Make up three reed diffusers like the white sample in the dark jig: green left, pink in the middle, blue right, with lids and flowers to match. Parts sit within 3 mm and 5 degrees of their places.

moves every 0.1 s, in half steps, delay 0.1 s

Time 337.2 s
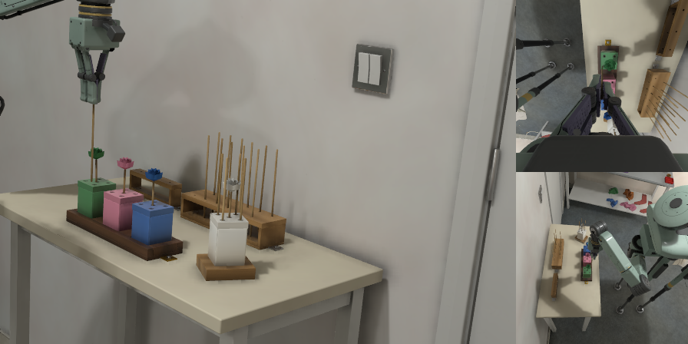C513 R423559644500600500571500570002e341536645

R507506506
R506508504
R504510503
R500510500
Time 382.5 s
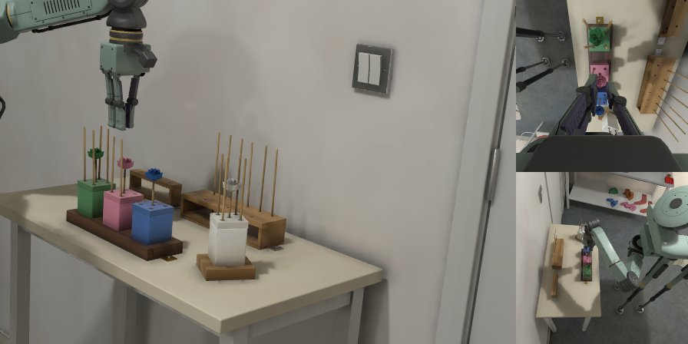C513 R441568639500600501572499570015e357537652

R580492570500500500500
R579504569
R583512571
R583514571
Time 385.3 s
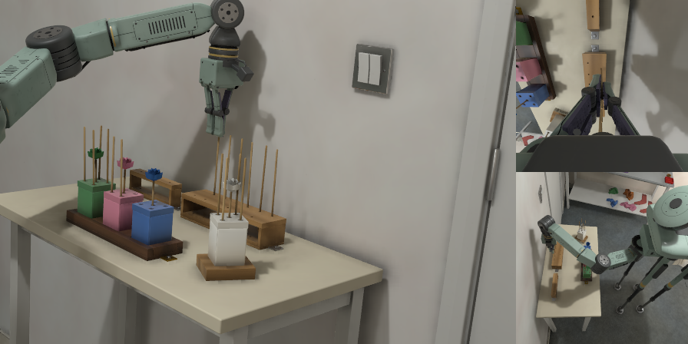C513 R484575677500600500571500570003e400542656

R486452485
R469466468
R452472450
R440472433
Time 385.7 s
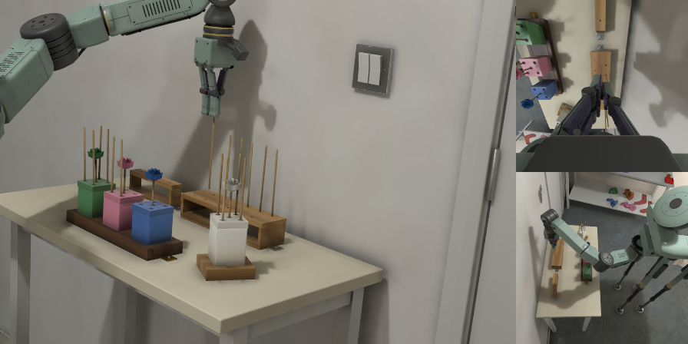C513 R480565672500600501571499570002e398536654

R434476427
R434480427
R435486424
R433490419
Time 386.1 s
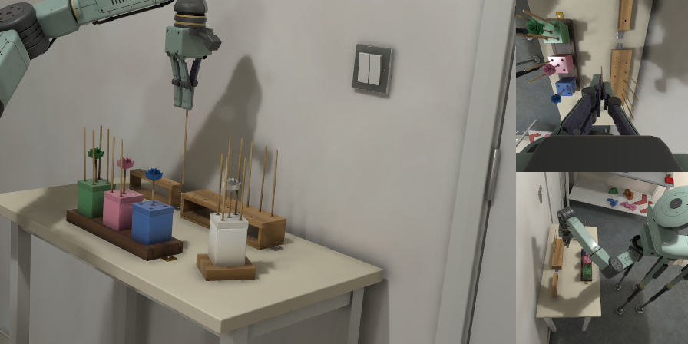C513 R466560656500600501572499570002e383533654

R433492419
R435494424
R447498439
R462502456
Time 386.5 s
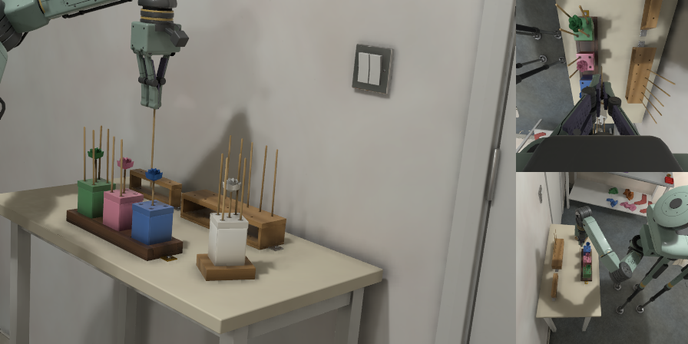C513 R452558639500600502572499570002e370531652

R482504475
R494504492
R500502500
hold
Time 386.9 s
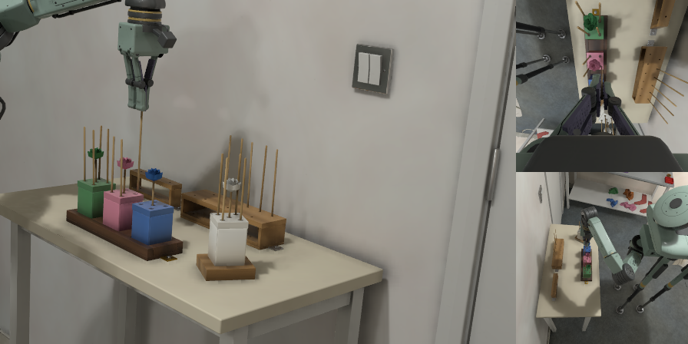C513 R448559635500600500572500570002e366531652

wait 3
R499502498
R496504495
R495506494
R497508495
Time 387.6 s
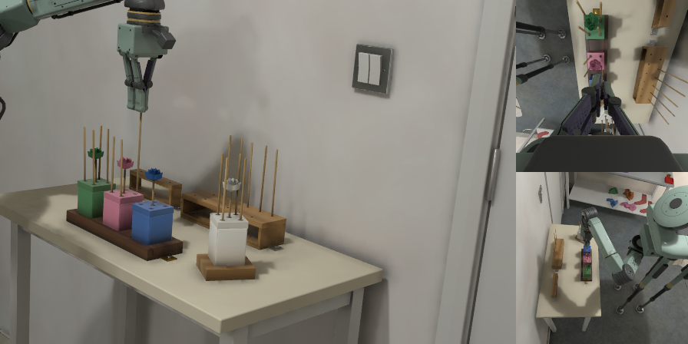C513 R447560634500600500571500570002e365532652

R499510498
R500510500
R500506500
hold
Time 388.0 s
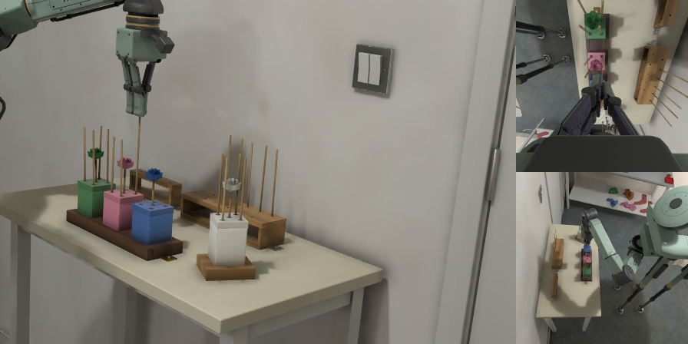C513 R447561634500600500571500570002e365532652

hold
R497534499
R497566499502500499500
R497576499e483530510
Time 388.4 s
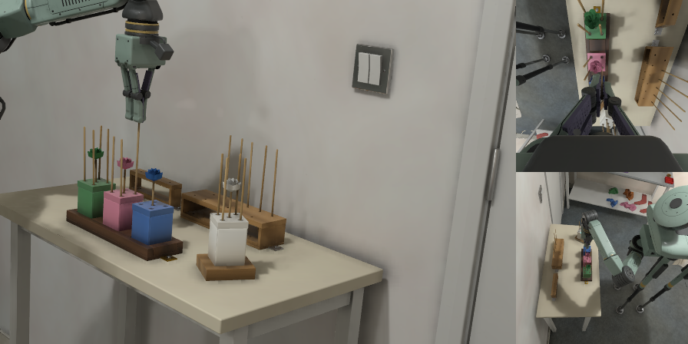C513 R447569634500600501572499570002e363536653

R499570498e484526508
R500548500
R500526500
R500510500
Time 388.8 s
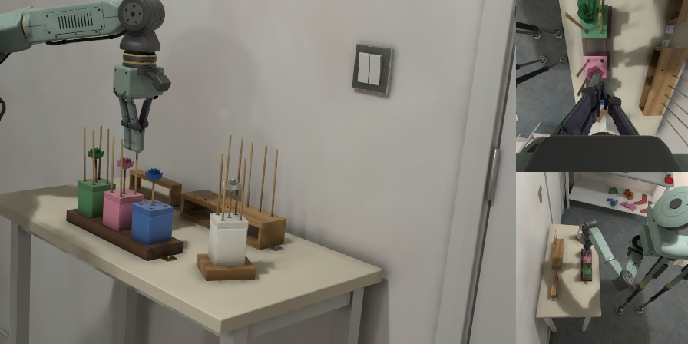C513 R447579634500600501571499570002e361539655

hold
hold
hold
R500502500500500500510
R500502500500500500506
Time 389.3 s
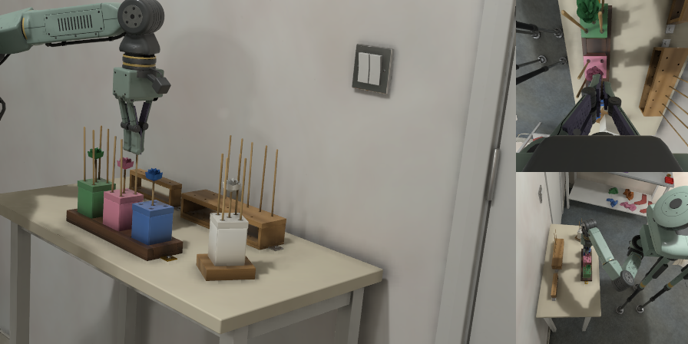C513 R447580634500600501571499570002e361540655

hold
hold
R500488500
R500466500
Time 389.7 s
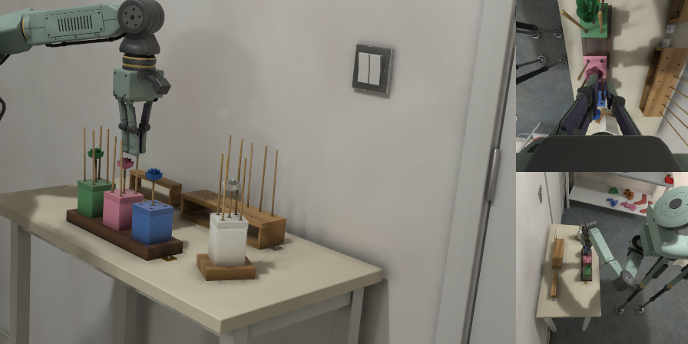C513 R447580634500600501571499570012e361540655

R503456501
R506458504
R521466517500500500503
R543472535
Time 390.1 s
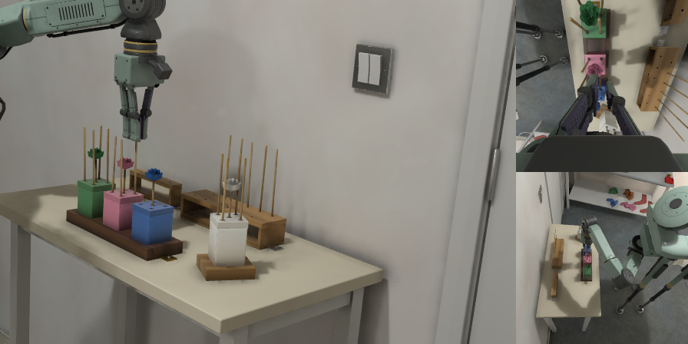C513 R447572634500600501571499570012e363537654

R560478547
R570482555500500500500
R573490560500500500500
R571500561
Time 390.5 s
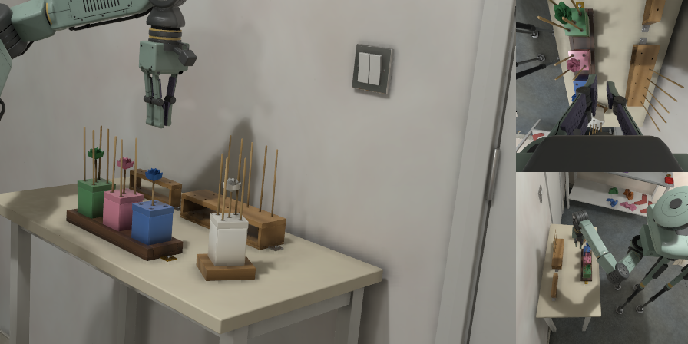C513 R461566645500600500571500570015e378534655

R569510562
R573514565
R575516564500500500500
R577516563
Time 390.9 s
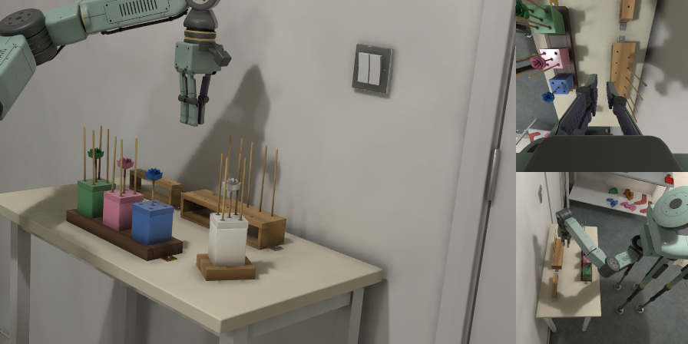C513 R475568657500600500571500570015e389536655

R566516555
R548514541
R528510526
R512508512
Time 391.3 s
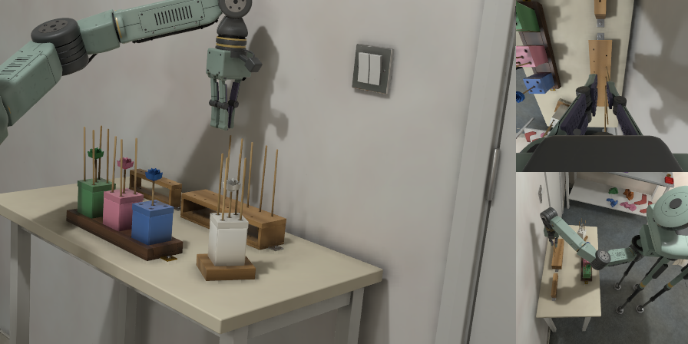C513 R489571669499600499571501570015e405538653

hold
hold
hold
hold
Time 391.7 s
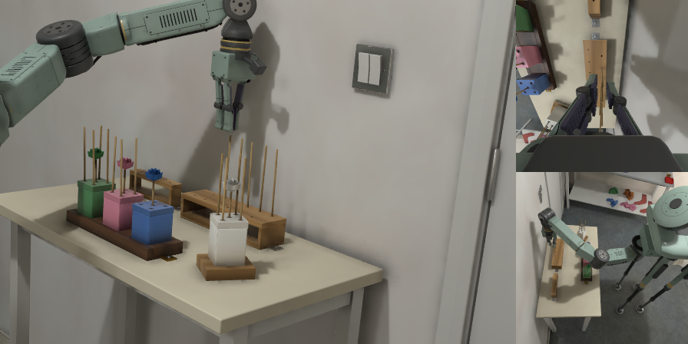C513 R490572670499600500571500570015e406539653

R500520500
R502540499
R503548501
R501540502500500500485
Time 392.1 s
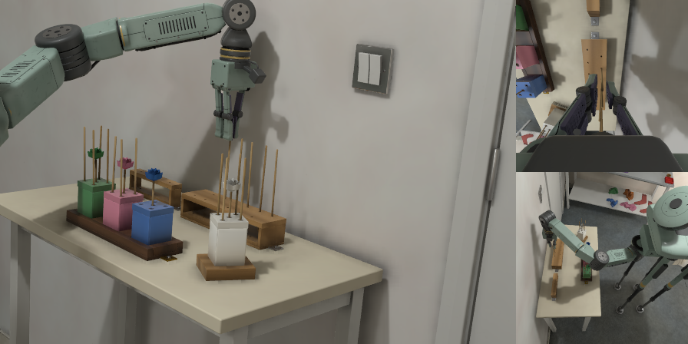C513 R491579670499600500571500570015e405542654

R500524500
R498510501
R500502500
hold
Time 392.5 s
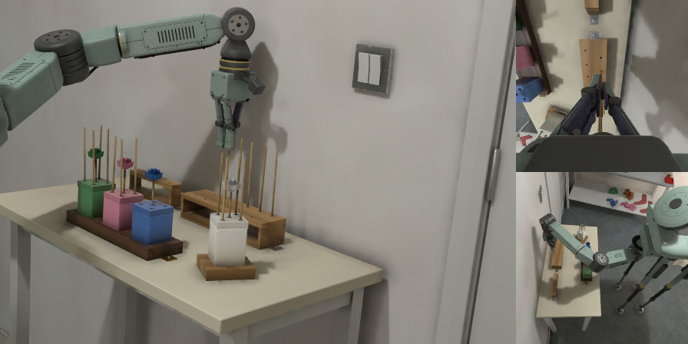C513 R490582670500600500571500570003e404544655

hold
hold
hold
R500476500
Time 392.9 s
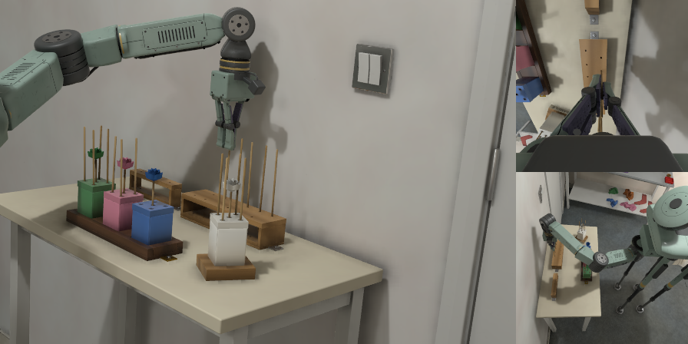C513 R491582670499600500571501570003e405544655

R500450500
R500434500
R497436499
R481448489
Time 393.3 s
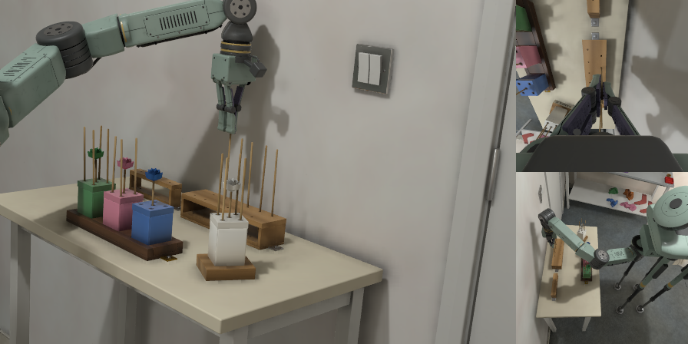C513 R490571670500600500571500570002e406539653

R460466477
R438472463
R420472452
R414476450
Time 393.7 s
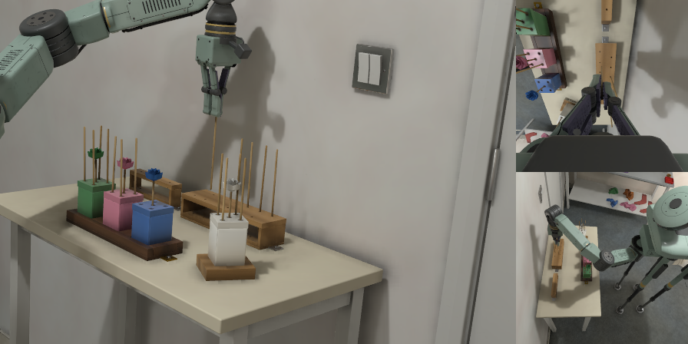C513 R478562663500600501572499570002e394533653

R412480446
R414486446
R412490446
R410494445
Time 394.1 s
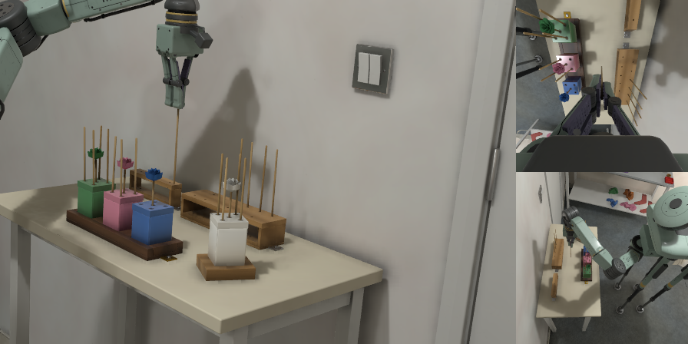C513 R459559651500600501572499570002e374532653

R413496448
R429498458
R450502469
R474504483
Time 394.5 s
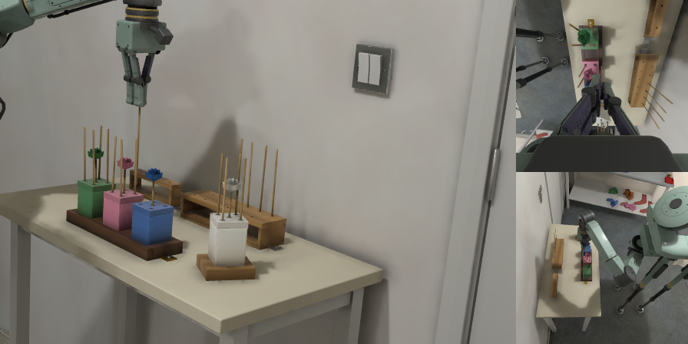C513 R444558642500600501572499570002e363532651

R491504495
R500502500500500500500
hold
R500500500
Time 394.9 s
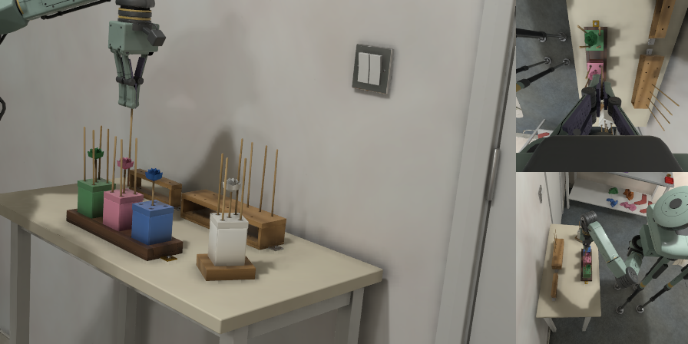C513 R442559641500600500572500570002e360533651

hold
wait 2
R498502496
R495506494
R494506492
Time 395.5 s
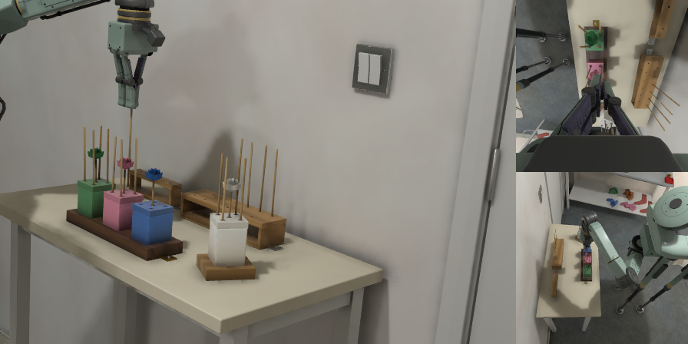C513 R442559640500600500572500570002e359533651

R496508495
R497510499
R500510500
R500506500
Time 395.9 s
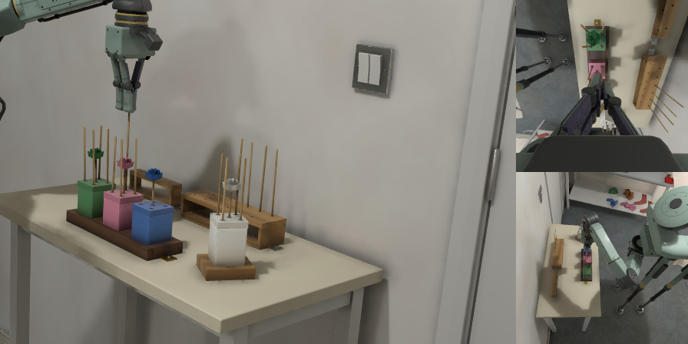C513 R441561639500600500572500570002e358534651

hold
hold
R500506500
R500534500
R500562500e486522507
